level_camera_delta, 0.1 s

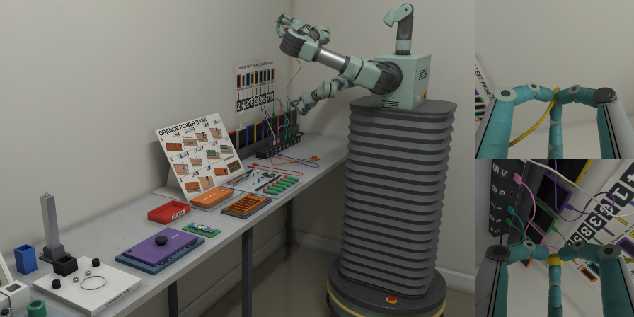R 294 443 2383, -61 47 65, -38 -88 28, 17, tips 0 -17 133, 14 6 130, -15 9 132. L 191 24 2239, -72 -21 67, -22 -84 -50, 7, tips 0 10 131, 12 -5 133, -11 -5 133. Base. Camera 679, 0 29 96, 100 0 0

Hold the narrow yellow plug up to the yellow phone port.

R485529453478501530486t500509493i488495493m513493490 L536471533483479534499t500485488i476513477m524513478 B500500500
